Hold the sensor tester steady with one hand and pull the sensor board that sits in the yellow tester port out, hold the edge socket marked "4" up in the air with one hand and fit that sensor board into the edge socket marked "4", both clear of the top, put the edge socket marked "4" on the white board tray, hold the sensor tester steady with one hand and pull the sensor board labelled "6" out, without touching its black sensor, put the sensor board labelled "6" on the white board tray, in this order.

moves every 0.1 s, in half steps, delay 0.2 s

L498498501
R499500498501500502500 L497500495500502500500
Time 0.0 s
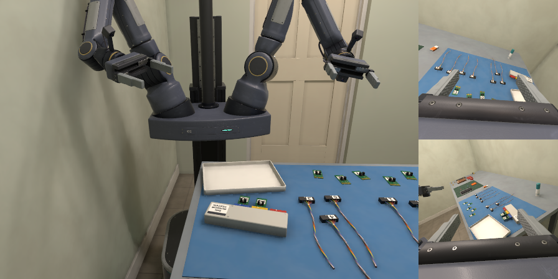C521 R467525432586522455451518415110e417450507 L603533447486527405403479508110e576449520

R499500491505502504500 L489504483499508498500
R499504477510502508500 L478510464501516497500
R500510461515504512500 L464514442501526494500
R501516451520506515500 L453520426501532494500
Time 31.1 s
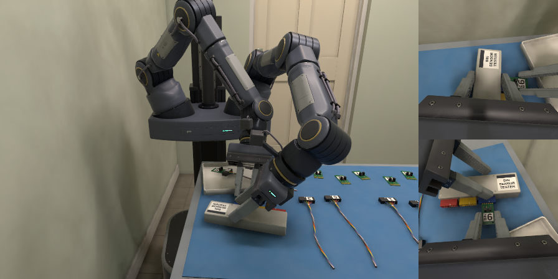C521 R520592392479570432404499528023e491487455 L513589376436574520529499596051e556513436

L499498498
L499498498499500498514
hold
hold
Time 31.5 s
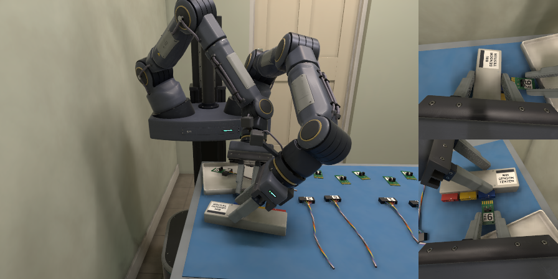C521 R520592395480571432404500528023e491486455 L513589375436574519529500596051e556513436

hold
hold
hold
hold
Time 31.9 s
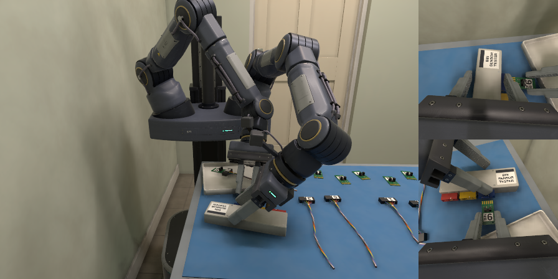C521 R520592395480571432404500528023e491486455 L513589375436574519529500596065e556513436

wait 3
R499500503
hold
hold
R499498503
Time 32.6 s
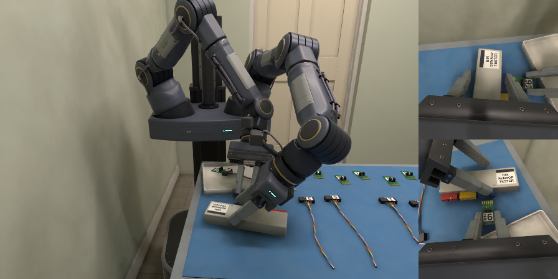C521 R520592395480571432404500528023e491486455 L513589375436575519529500596065e556513436

hold
R499494503 L498496501
R499480506500498500500 L499482503
R502462513502496499500 L502462503
R508452533504492499500 L512442504
R517452554506486498500 L521430503
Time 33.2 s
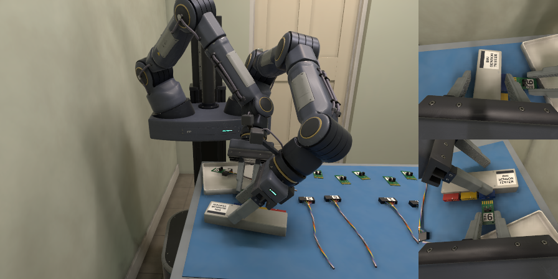C521 R521588396481571432404500527023e490483456 L513586375436575519529500596065e556511436

R526468581509478499500 L532426505
R531486600512472499500 L539428505500500500510
R532504609514470500500 L544432504
R534512607513472498500 L541436504
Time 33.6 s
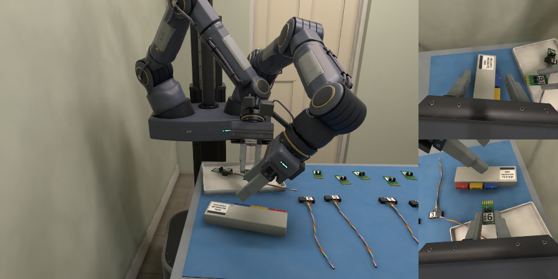C521 R525581411491575435401499513023e486474462 L519571376436575519529500596065e559502439

R526516589511478498500 L532448505
R520514569509482499500 L522462504
R511510541506488501500 L511478502
R503504519503494501500
